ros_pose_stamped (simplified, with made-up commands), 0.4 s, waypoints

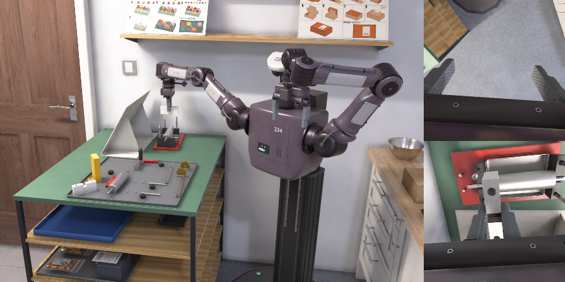R 5 -810 189, 0 0 -100, 74 68 0, 17. L 259 164 384, 0 0 -100, 0 100 0, 110. Base. Camera 1413 961 779, -66 -67 -33, -72 70 2
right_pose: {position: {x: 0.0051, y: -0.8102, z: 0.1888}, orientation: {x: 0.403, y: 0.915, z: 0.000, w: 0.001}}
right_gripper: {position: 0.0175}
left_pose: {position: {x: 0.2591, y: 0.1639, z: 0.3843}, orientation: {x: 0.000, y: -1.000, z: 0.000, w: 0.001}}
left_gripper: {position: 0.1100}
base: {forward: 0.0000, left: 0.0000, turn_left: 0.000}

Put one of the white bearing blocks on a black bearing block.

right_pose: {position: {x: -0.0171, y: -0.8270, z: 0.1732}, orientation: {x: 0.407, y: 0.913, z: -0.001, w: 0.004}}
right_gripper: {position: 0.0003}
left_pose: {position: {x: 0.2590, y: 0.1638, z: 0.3843}, orientation: {x: 0.000, y: -1.000, z: -0.001, w: 0.001}}
base: {forward: 0.0000, left: 0.0001, turn_left: 0.000}
